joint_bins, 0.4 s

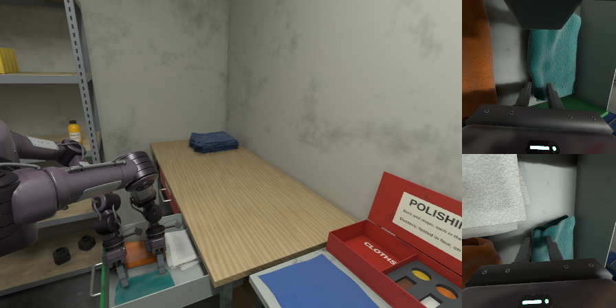R joints 83 -12 -138 61 -74 18 5, 437 -93 727, -16 -44 -88, -33 -82 47, 31. L joints 65 28 -112 104 -33 -16 127, 322 -47 725, -3 -49 -87, -39 -80 46, 31. Torso joints 718. Base. Camera 102 -740 1441, 69 64 -34, 69 -72 3

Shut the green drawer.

134 130 134 134 128 127 130 72 134 133 130 136 120 124 134 71 128 128 128 128
